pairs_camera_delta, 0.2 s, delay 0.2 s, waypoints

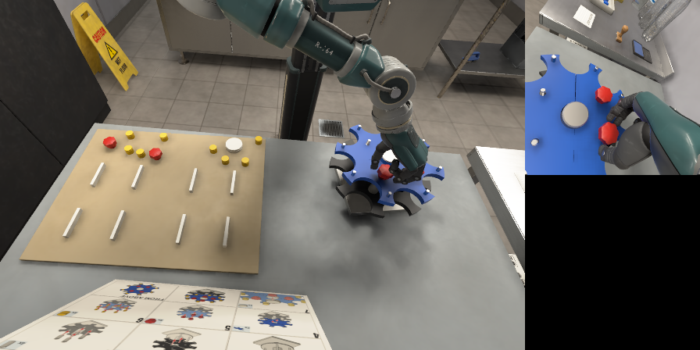R 281 -11 584, -13 55 83, 88 45 -17, 39, tips 15 20 125, 23 74 125, 6 73 125, -10 41 65, -22 40 58. Base. Camera 611, 4 -59 -81

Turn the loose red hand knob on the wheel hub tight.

position x=+1 y=+1 z=-1 rotation rx=+0.4 ry=-9.2 rz=-13.7 grip=+1 thumb thumb_x=+0 thumb_y=+0 thumb_z=+0 index index_x=+1 index_y=+0 index_z=+1 middle middle_x=+0 middle_y=+0 middle_z=+0 ring ring_x=+0 ring_y=+0 ring_z=+1 little little_x=+1 little_y=+0 little_z=+1 | base forward=+0 left=+0 turn_left=+0.0
